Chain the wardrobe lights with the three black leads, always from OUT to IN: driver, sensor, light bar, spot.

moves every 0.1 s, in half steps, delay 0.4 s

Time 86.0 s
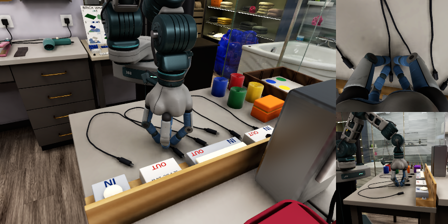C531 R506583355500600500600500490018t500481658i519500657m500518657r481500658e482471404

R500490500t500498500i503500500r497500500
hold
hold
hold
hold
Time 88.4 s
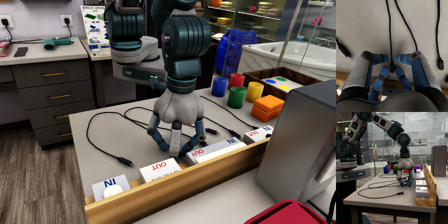C531 R511583347499600500599500490031t500475658i525500657m500525658r475500658e486474399

Rt500509494i484500491m500484491r517500491
Rt500515490i475500484m500474483r526500483
Rt500515491i476500484m500472482r528500482
R501502498t500510495i484500490m500479487r521500487
Rt500510494i483500489m500478486r522500486
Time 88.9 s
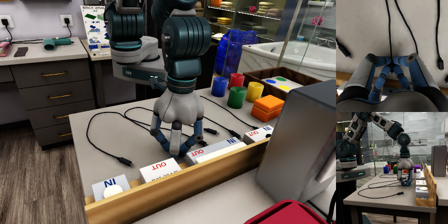C531 R512583347500600500599500490016t500483657i517500657m500519658r481500658e486474399

R502502497t500511494i482500488m500477485r523500485
R502502497t500512493i481500487m500476484r524500484
Rm500475483r525500483
Rt500513492i480500485m500474482r526500482
Rt500514491i479500484m500473481r527500481
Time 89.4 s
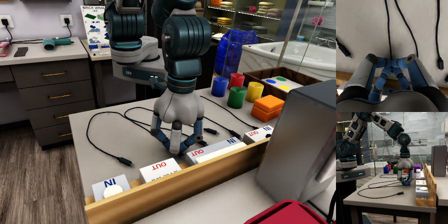C531 R512583347499600500599501490006t500489654i509500653m500514655r486500655e486474399

Ri478500484m500472481r528500481
Rt500515490i477500483m500471479r529500479
Rt500516490i476500482r530500479
R500498500t500516489i475500481m500470477r531500477
R500494500
R502488501501502498500t500513492i480500486m500475483r525500483
R502480501501506498500t500511494i482500488m500477485r523500485
R502472501500512500500
R508466502500520500500
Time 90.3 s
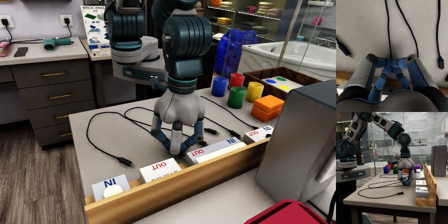C531 R512583347499600500599500490006t500489653i509500653m500514655r486500655e486475399

R511468501500522500500
R512474495500520500500t500512493i481500487m500476484r525500484
R509484492500516500500t500511493i482500488m500477485r523500485
R509494489t500511494i483500489m500478486
R505500491
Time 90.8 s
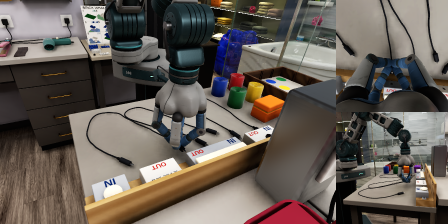C531 R513577347500600500598500481006t500489654i509500653m500514655r486500655e486472401

R503502495
hold
R500500500t500510494i484500489r522500486
hold
hold
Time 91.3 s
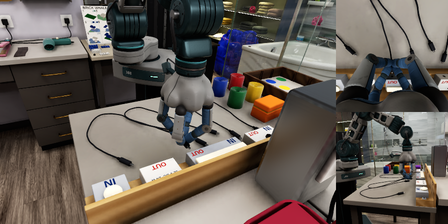C531 R515573345500600500595500470006t500489654i509500653m500514655r486500655e487472401

R504500493503500502500
R508502486507500504500i484500490m500479487r521500487
R509502484
R507500488502500501500
R503498490
R503500490
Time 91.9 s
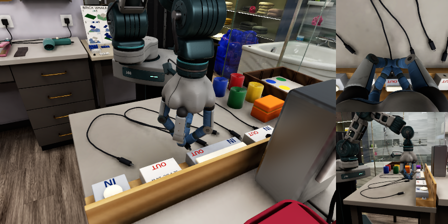C531 R516574344499600502595501470006t500489654i509500653m500514655r486500655e488473400

R505500487
R508500486t500511493i483500488m500478485r523500485
Rt500513492i480500486m500474483r526500483
R506500490t500516490i477500483m500471479r529500479
Rt500516490i476500482m500469477r531500477
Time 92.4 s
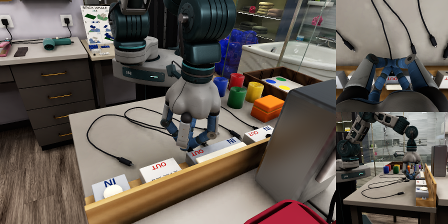C531 R517574341498600504595503470006t500489654i509500653m500514655r486500655e490476397

Rt500516489i476500481m500468476r532500476
hold
R505498491
R505500491
R508500486i476500481m500468475
R511500481t500516489r532500475
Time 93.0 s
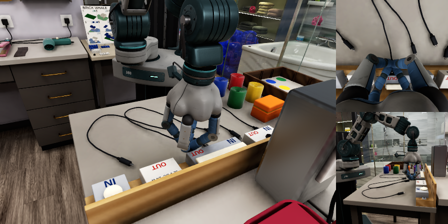C531 R518574341498600504595503470005t500490653i507500652m500514655r486500655e491477395

R513498477
R514498476
hold
R514498476
hold
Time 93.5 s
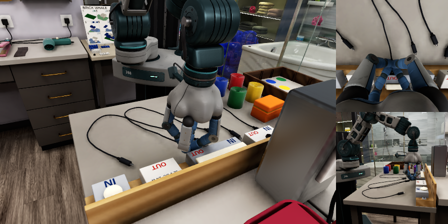C531 R518575340497600505595504470004t500490652i507500651m500513655r487500655e492477395

hold
R511498481m500468475
R507498488
R504498493
R502498497m500468476r532500476
R501498498t500511494i483500489m500476484r524500484
Rt500497501i501500500m500494496r506500496
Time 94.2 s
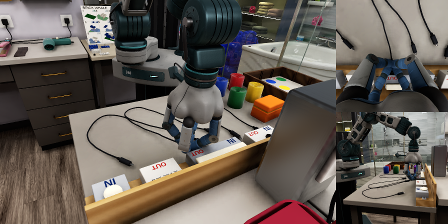C531 R518575340497600506595504470004t500490652i507500651m500513655r487500655e492478394

R500496504t500489505i514500506m500507502r493500502
R497496510495500497500t500488505i515500506m500510503r490500503
R494500515495500497500t500492503m500510503r490500503
R491504516495500497500i506500502m500506502r491500503
R492506509t500499500m500502501r498500501
